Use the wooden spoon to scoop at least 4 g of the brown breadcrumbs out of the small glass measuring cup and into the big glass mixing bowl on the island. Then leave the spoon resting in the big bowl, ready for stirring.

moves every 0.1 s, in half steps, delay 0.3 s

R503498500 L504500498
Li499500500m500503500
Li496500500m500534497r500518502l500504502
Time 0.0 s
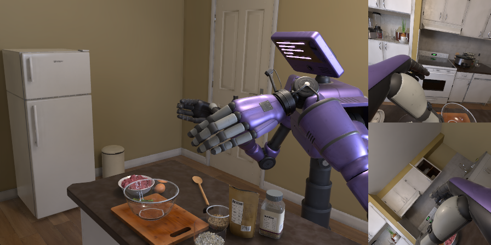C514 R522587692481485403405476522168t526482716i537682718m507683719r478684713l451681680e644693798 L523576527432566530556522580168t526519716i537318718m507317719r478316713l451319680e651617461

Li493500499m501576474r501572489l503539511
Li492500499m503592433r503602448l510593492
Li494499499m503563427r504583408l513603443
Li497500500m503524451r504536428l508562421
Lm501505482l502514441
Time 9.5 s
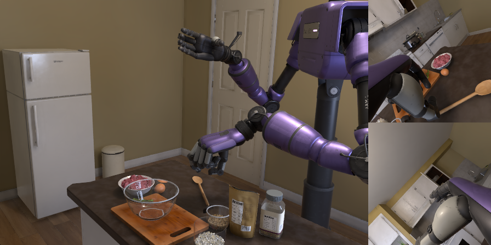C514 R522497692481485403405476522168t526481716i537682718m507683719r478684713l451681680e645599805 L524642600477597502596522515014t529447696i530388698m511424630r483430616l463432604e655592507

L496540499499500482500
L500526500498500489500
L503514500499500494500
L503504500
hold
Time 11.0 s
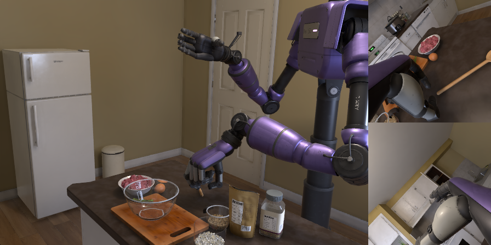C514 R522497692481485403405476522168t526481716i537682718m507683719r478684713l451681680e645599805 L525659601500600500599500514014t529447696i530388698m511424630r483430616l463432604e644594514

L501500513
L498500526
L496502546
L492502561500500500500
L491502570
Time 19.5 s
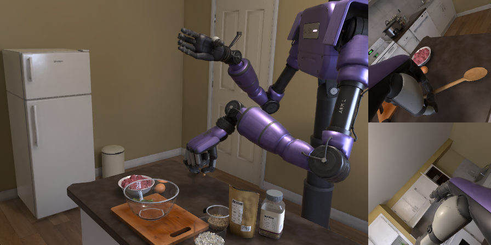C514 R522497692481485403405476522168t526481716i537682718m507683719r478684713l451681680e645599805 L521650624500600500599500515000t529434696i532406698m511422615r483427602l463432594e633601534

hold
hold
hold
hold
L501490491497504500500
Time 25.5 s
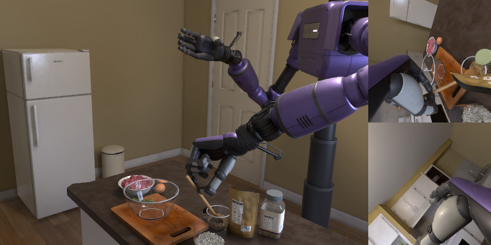C514 R522497692481485403405476522168t526481716i537682718m507683719r478684713l451681680e645599805 L512627526453581466561501421000t529434696i532406698m511422615r483426603l464433595e650503457

L493512490513498489500
L491510489513500489500
L489508487514500488500
L488508486512498487500
L488508486512498487500
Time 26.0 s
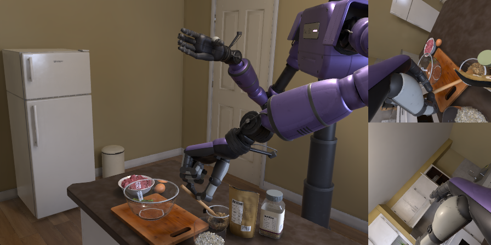C514 R522497692481485403405476522168t526481716i537682718m507683719r478684713l451681680e645599805 L509632524463590476561503421000t529434696i532406698m511422615r483426603l464433595e647506458

L488512486513498485500
L486514485513498485500e466568520
L487514488513498485500e466574522
L489514487512498487500
L489510487512498487500
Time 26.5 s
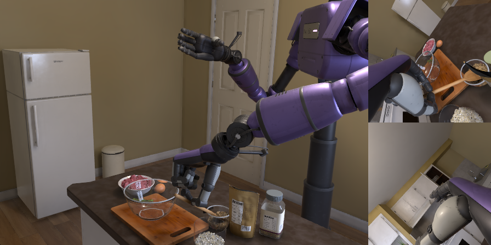C514 R522497692481485403405476522168t526481716i537682718m507683719r478684713l451681680e645599805 L505636521477596487561504421000t529434696i532406698m511422615r483426603l464433595e643512460

L489508487511496488500
L489508487511496488500
L489508487508498489500
L491504486507498490500
L491502489507498490500
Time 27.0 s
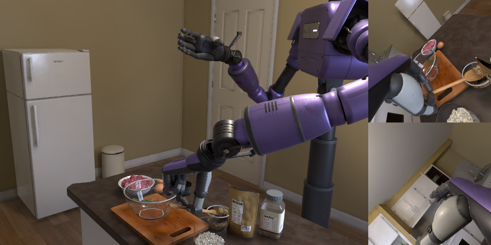C514 R522497692481485403405476522168t526481716i537682718m507683719r478684713l451681680e645599805 L502639519491600499563505422000t529434696i532406698m511422615r483426603l464433595e638522463

L489500487507498490500
L486500485505498489500
L483502483508498489500
L483502483509500487500
L488502486509500487500
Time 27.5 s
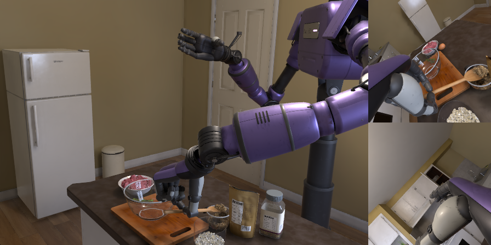C514 R522497692481485403405476522168t526481716i537682718m507683719r478684713l451681680e645599805 L499640516501600508564505423000t529434696i532406698m511422615r483426603l464433595e631530468

L490500490508498486500
L495498494508498486500
L496496495508498486500
L501496496508498486500
L501496498508500486500
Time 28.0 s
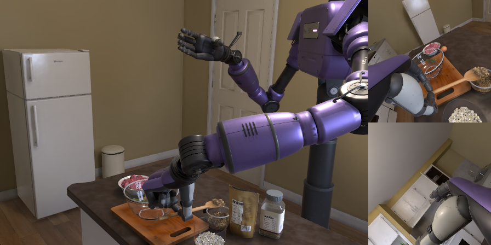C514 R522497692481485403405476522168t526481716i537682718m507683719r478684713l451681680e645599805 L496641513514597520564506424000t529434696i532406698m511422615r483426603l464433595e620538475

L503496500505500489500
L502498501503500492500
L504498501
hold
L504498498
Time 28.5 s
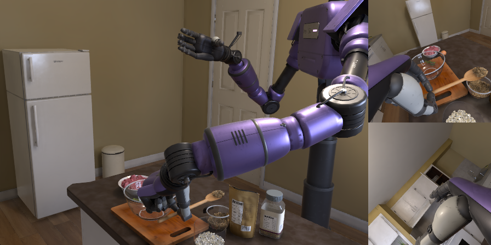C514 R522497692481485403405476522168t526481716i537682718m507683719r478684713l451681680e645599805 L496640513524593528565506424000t529434696i532406698m511422615r483426603l464433595e611542482

hold
L503498500500500500500
hold
hold
L501492498
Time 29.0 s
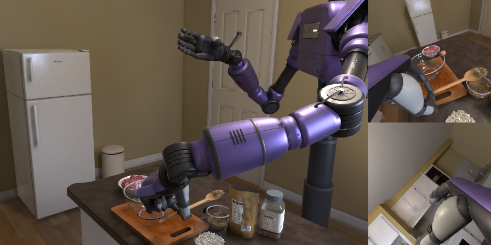C514 R522497692481485403405476522168t526481716i537682718m507683719r478684713l451681680e645599805 L496640513525593527565505424000t529434696i532406698m511422615r483426603l464433595e611542482

L494486498500498500500
L486480499500494500500
L477476501500492500500
L468470499500490500500
L461468499500488500500
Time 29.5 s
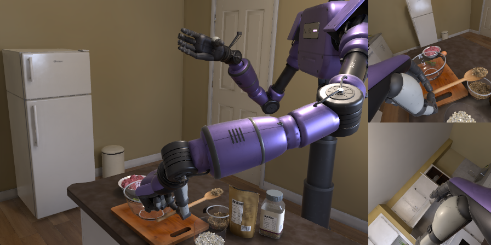C514 R522497692481485403405476522168t526481716i537682718m507683719r478684713l451681680e645599805 L494637513525593528566505425000t529434696i532406698m511422615r483426603l464433595e610541482

L458472499500486500500
L457478501500486503500e442500539
L456482500500486503500e439498542
L456486500499486502500
L456490500498486503500
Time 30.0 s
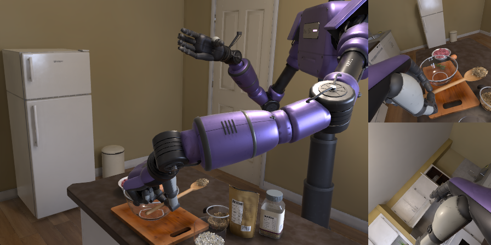C514 R522497692481485403405476522168t526481716i537682718m507683719r478684713l451681680e645599805 L482631513522592531574505433000t529434696i532406698m511422615r483426603l464433595e604539485

L456494503498486503500
L457498501498486503500
L457502501498486503500
L458508499498486503500
L459510502498486503500
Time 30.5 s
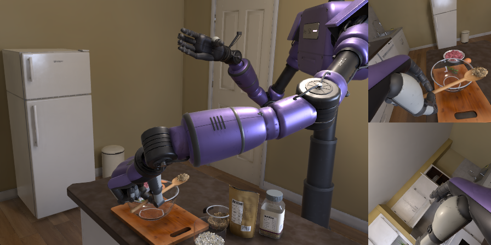C514 R522497692481485403405476522168t526481716i537682718m507683719r478684713l451681680e645599805 L470629513519592534581505442000t529434696i532406698m511422615r483426603l464433595e597539490

L460516503496486502500
L462518504495486504500
L470516503491488506500
L476508500486490509500
L484496498479492512500
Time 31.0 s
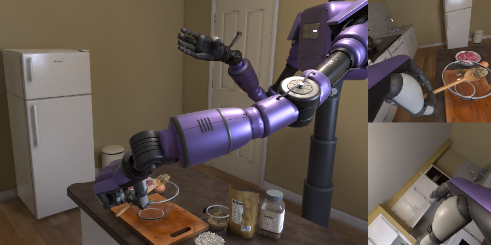C514 R522497692481485403405476522168t526481716i537682718m507683719r478684713l451681680e645599805 L455633513515592537588505453000t529434696i532406698m511422615r483426603l464433595e585539501

L492482497477494515500e515494479
L499468502475496517500
L505464504473498517500
L509462509471500519500
L511460513471502519500
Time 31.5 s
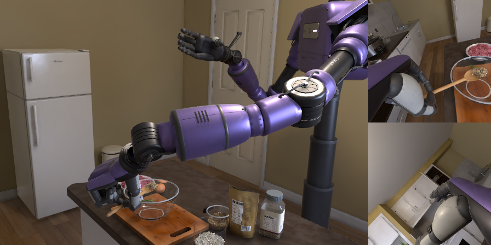C514 R522497692481485403405476522168t526481716i537682718m507683719r478684713l451681680e645599805 L450633512507597522591503458000t529434696i532406698m511422615r483426603l464433595e590539496

L512460514471504516500
L513464517471504516500
L512470521474504516500
L515476523473504513500
L517478525472502512500
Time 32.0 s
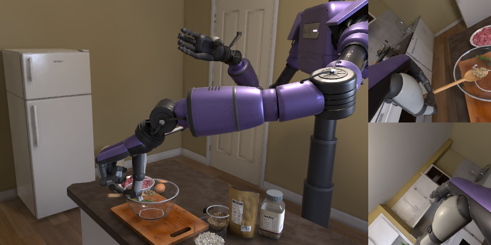C514 R522497692481485403405476522168t526481716i537682718m507683719r478684713l451681680e645599806 L450622513490599489590505457000t529434696i532406698m511422615r483426603l464433595e606528479

L519478529471502513500
L520480534469502512500
L522482538469502509500e467522528
L518478536471502509500e463522530
L518472530477502508500e463522530
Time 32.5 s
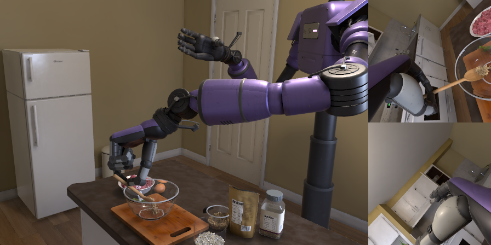C514 R522497692481485403405476522168t526481716i537682718m507683719r478684713l451681680e645599806 L453615519475589463589506455000t529434696i532406698m511422615r483426603l464433595e611527476

L516464522483500503500e467516525
L512456514487500501500e462506524
L510446507
L512438501501502496500
L524438498502504494500
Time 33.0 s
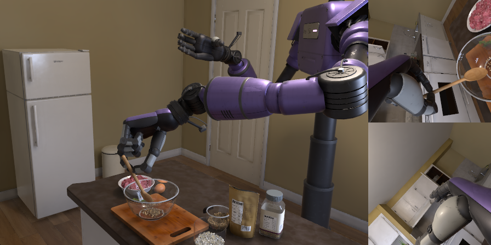C514 R522497692481485403405476522168t526481716i537682718m507683719r478684713l451681680e645599805 L456605526467578446588505454000t529434696i532406698m511422615r483426603l464433595e609527477

L537444497501508496500
L555456496498510499500
L571466495497514500500
L581482495494516501500
L586492494494516501500
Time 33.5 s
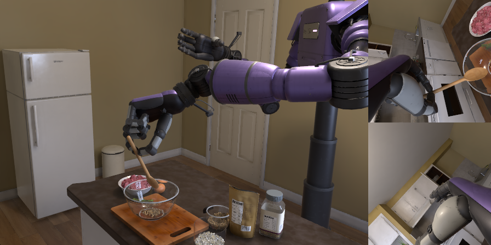C514 R522497692481485403405476522168t526481716i537682718m507683719r478684713l451681680e645599805 L461591526465578447586505449000t529434696i532406698m511422615r483426603l464433595e613521473

L589506493496518499500
L590512492494518498500
L590520492494516498500
L589528490494516501500
L587538489494516501500
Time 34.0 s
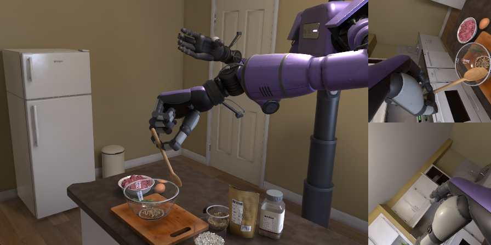C514 R522497692481485403405476522168t526481716i537682718m507683719r478684713l451681680e645599806 L485587527451573452574505433000t529434696i532406698m511422615r483426603l464433595e637505460

L583546489496516499500
L569546491496512499500
L556542491497508498500
L540534492497506498500
L524524490
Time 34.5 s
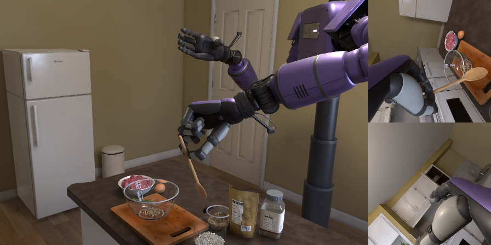C514 R522497692481485403405476522168t526481716i537682718m507683719r478684713l451681680e645599806 L504595527441569457563505422000t529434696i532406698m511422615r483426603l464433595e651493456

L515514493498500496500
L508506493
hold
L505500496500498497500
hold
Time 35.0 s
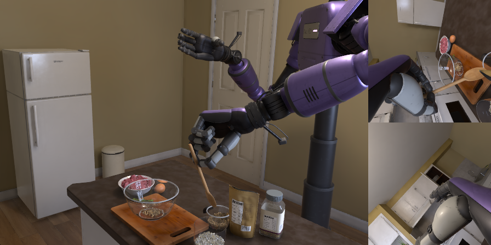C514 R522497692481485403405476522168t526481716i537682718m507683719r478684713l451681680e645599805 L511601526439568459559504419000t529434696i532406698m511422615r483426603l464433595e655489456

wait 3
L504500498
L505500496
hold
hold
L504506498
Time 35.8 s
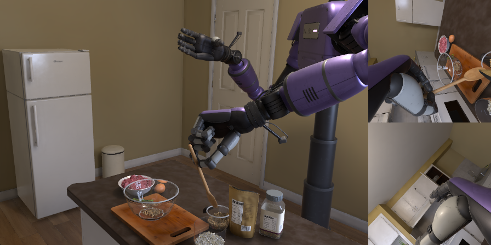C514 R522497692481485403405476522168t526481716i537682718m507683719r478684713l451681680e645599805 L511601526440569458560503420000t529434696i532406698m511422615r483426603l464433595e655489456

L504514498499500502500
L506524499
L507532500498498503500
L508534499
L510534500
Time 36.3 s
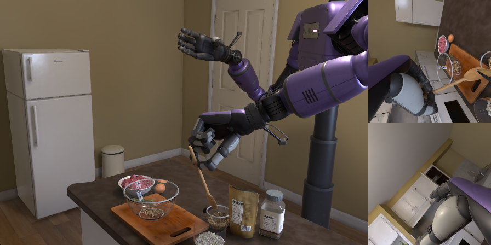C514 R522497692481485403405476522168t526481716i537682718m507683719r478684713l451681680e645599805 L511604526440568458560503420000t529434696i532406698m511422615r483426603l464433595e654491456

L509528501
L510526503
L509522501497500500500
L510520503
L510520503500500500500
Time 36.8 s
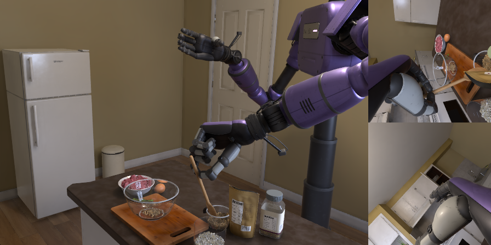C514 R522497692481485403405476522168t526481716i537682718m507683719r478684713l451681680e645599805 L512612527439567457560503420000t529434696i532406698m511422615r483426603l464433595e651496457

L510520503
L510522503
L509520501501500498500
L502518497505500494500
L498516493507500490500
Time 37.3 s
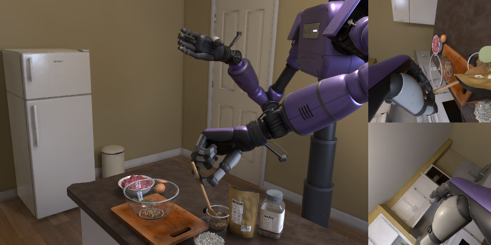C514 R522497692481485403405476522168t526481716i537682718m507683719r478684713l451681680e645599805 L514618528439567457560503420000t529434696i532406698m511422615r483426603l464433595e650499457

L493514490509500487500
L493514490512500487500
L494514488512500487500
L495514489512500487500
L495514489511500488500
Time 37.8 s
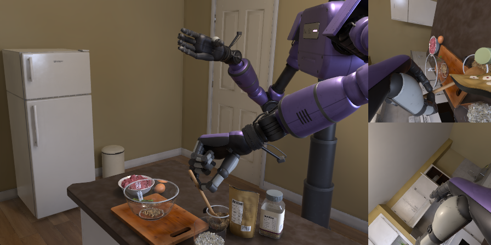C514 R522497692481485403405476522168t526481716i537682718m507683719r478684713l451681680e645599805 L513623527445574460561502420000t529434696i532406698m511422615r483426603l464433595e649501457

L496516492513500489500
L494518491513500489500
L494516491511500488500
L493510490511498488500
L493508490511498488500e464520508
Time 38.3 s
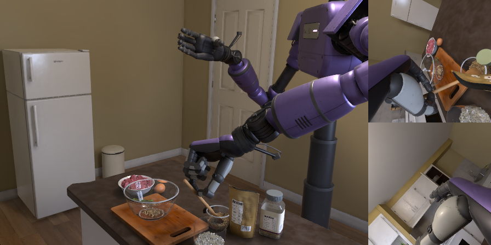C514 R522497692481485403405476522168t526481716i537682718m507683719r478684713l451681680e645599805 L511629525457585470561503420000t529434696i532406698m511422615r483426603l464433595e647501458

L491508491510498490500e460522511
L490506490510498490500e460522511
L490508490510498490500e460520511
L491508489510498490500e459524512
L491508489511500488500e458530514
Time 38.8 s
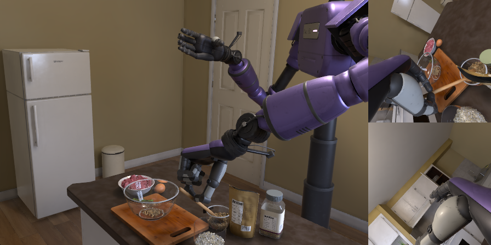C514 R522497692481485403405476522168t526481716i537682718m507683719r478684713l451681680e645599805 L508633523467592479561504421000t529434696i532406698m511422615r483426603l464433595e644502458

L491510489512500487500
L488512489512498487500
L487512488512498487500
L488512489511498485500
L488510489509498487500
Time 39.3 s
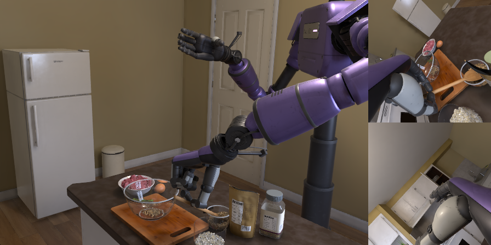C514 R522497692481485403405476522168t526481716i537682718m507683719r478684713l451681680e645599805 L505636520478597489562505421000t529434696i532406698m511422615r483426603l464433595e639505460

L489510487509498487500
L489508487510498490500
L491508489508498489500
L490504490507498490500
L489500487507498490500
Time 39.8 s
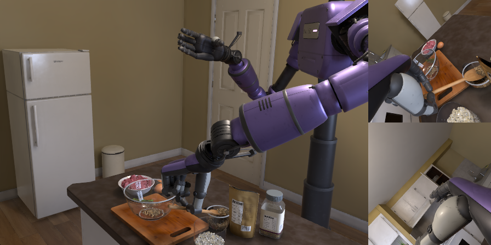C514 R522497692481485403405476522168t526481716i537682718m507683719r478684713l451681680e645599805 L502640518491600500562505422000t529434696i532406698m511422615r483426603l464433595e632511463

L486498485507498490500
L485500484508498489500
L482504484508498489500
L482504484508498489500
L487500488509500487500
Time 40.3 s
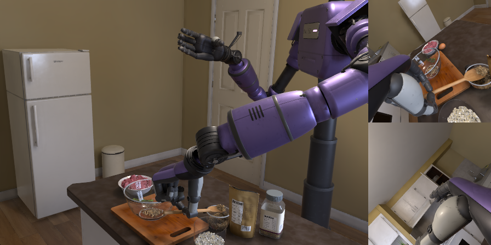C514 R522497692481485403405476522168t526481716i537682718m507683719r478684713l451681680e645599805 L499640515502600509563506423000t529434696i532406698m511422615r483426603l464433595e625517466

L491500491508500486500
L496498495508498486500
L498496496509498484500
L500496497509500484500
L501498498508500486500
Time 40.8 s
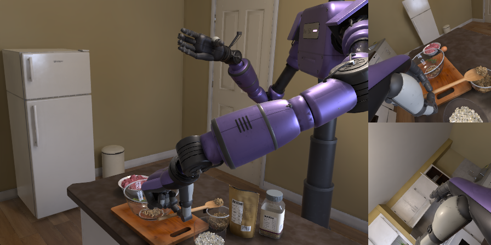C514 R522497692481485403405476522168t526481716i537682718m507683719r478684713l451681680e645599805 L496641513514597520564506424000t529434696i532406698m511422615r483426603l464433595e614524473

L503498500505500489500
L504498501502500494500
hold
hold
hold
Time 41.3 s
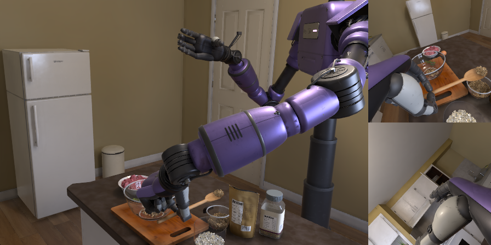C514 R522497692481485403405476522168t526481716i537682718m507683719r478684713l451681680e645599805 L496640513525593528565506424000t529434696i532406698m511422615r483426603l464433595e607528479

hold
hold
L503496502
L503496502501500498500
hold
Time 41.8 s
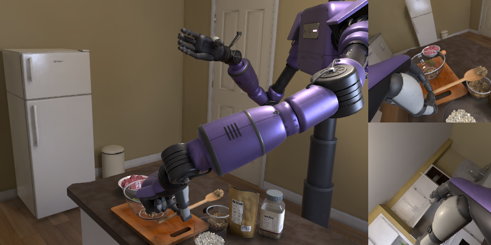C514 R522497692481485403405476522168t526481716i537682718m507683719r478684713l451681680e645599805 L496640512525593527565505424000t529434696i532406698m511422615r483426603l464433595e607528478

hold
hold
hold
L500492500
L494488501502498501500
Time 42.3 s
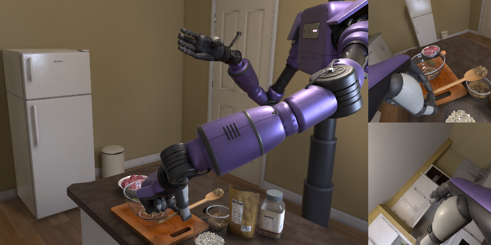C514 R522497692481485403405476522168t526481716i537682718m507683719r478684713l451681680e645599805 L496640513526593528565505424000t529434696i532406698m511422615r483426603l464433595e606528479

L487480501500496500500
L480476500500494500500
L470470500500490500500
L464468498499488502500
L461472499499488502500
